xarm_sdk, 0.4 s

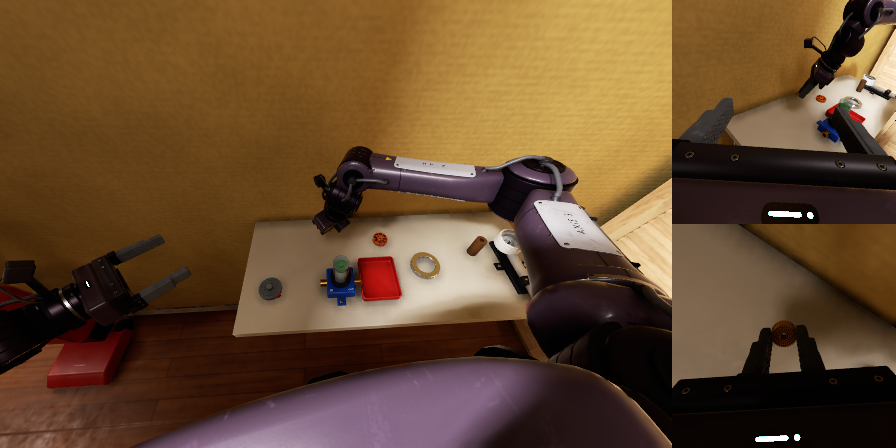R 554 -96 95, 38 10 -92, 44 -90 8, 27. L 422 243 260, 57 -80 -17, -81 -59 8, 110. Base. Camera 129 -17 640, 61 -15 -78, -23 -97 0
right.set_servo_cartesian([554.0, -95.9, 95.2, 175.2, -22.5, 27.7])
right.set_gripper_position(205)
left.set_servo_cartesian([422.3, 242.9, 260.4, 154.5, -79.5, -28.8])
left.set_gripper_position(850)
base.move(0.0, 0.0, 0.0)

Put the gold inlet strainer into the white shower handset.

right.set_servo_cartesian([548.2, -198.4, 100.0, 171.5, -21.5, 24.8])
right.set_gripper_position(4)
left.set_servo_cartesian([422.2, 242.4, 260.5, 155.0, -79.5, -29.3])
base.move(-0.1, -0.1, 0.0)
